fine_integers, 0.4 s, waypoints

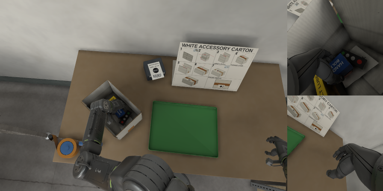R 523 -138 229, 4 1 -100, 94 34 4, 41, tips 13 12 105, 18 67 105, 3 66 105, -10 66 103, -23 68 92. L 185 536 68, -17 4 -98, -96 20 18, 43, tips 13 -10 105, 17 -66 105, 3 -65 106, -11 -65 102, -23 -67 92. Base. Camera 109 259 1066, 23 22 -95, 68 -73 0
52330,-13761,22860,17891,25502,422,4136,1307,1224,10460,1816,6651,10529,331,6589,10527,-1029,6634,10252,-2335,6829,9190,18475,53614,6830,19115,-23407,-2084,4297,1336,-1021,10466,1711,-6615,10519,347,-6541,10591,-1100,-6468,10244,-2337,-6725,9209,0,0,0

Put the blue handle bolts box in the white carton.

52327,-13764,22859,17895,25507,434,4162,1313,1229,10461,1819,6636,10527,332,6616,10477,-1027,6627,10253,-2346,6829,9189,18478,53617,6876,19113,-23407,-2084,4872,1344,-789,10484,1710,-6957,10527,353,-6974,10607,-1100,-6783,10244,-2338,-7040,9210,-1,-1,1
